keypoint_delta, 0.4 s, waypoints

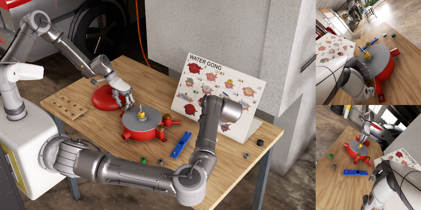R 163 1098 1179, 0 100 0, -43 0 90, 24, tips 15 23 122, 17 78 124, 7 47 80, -11 44 72. L -208 1193 1513, 1 100 1, -91 0 42, 18, tips 16 -33 134, 26 -66 135, 7 -68 135, -11 -47 60. Base. Camera 1273, -2 62 78, 100 3 0

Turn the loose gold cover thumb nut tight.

R500500501498500503502501495t500501500i500500500m500500500r500500500 L503500504528499504471500490t500479493i498510496m500510496r500500500 B500500500
